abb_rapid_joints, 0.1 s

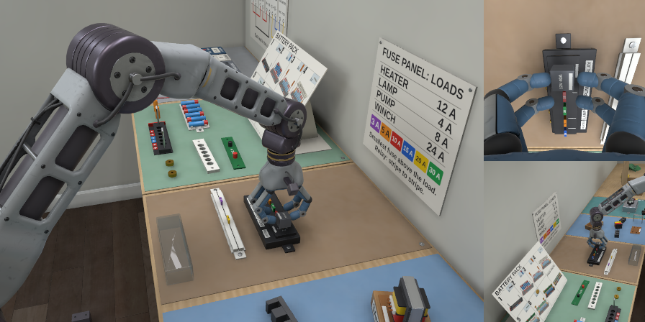R joints 36 39 85 -3 57 -153, 808 -378 45, -4 -3 -100, -49 87 -1, 32, tips 18 -24 130, 18 24 130, -18 23 130, -18 -23 130. Torso joints 342. Base. Camera 13 -491 681, 83 21 -52, 24 -97 -1
MoveAbsJ [35.8,39.2,84.9,-3.4,56.8,-153.2], vmax, fine, tool0;
g_MoveTo 31.8;
Set_thumb [18.5,-23.7,130.4];
Set_index [18.4,24.1,130.1];
Set_middle [-18.4,23.4,130.4];
Set_ring [-18.4,-22.8,130.2];
Set_torso [342.1];
Set_base [0.0,0.0,0.0];

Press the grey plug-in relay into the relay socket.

MoveAbsJ [36.4,38.0,85.3,-1.3,56.4,-155.0], vmax, fine, tool0;
g_MoveTo 31.6;
Set_thumb [18.5,-23.6,130.4];
Set_index [18.4,23.9,130.1];
Set_middle [-18.4,23.5,129.8];
Set_ring [-18.4,-22.3,130.2];
Set_base [0.0,-0.1,0.0];
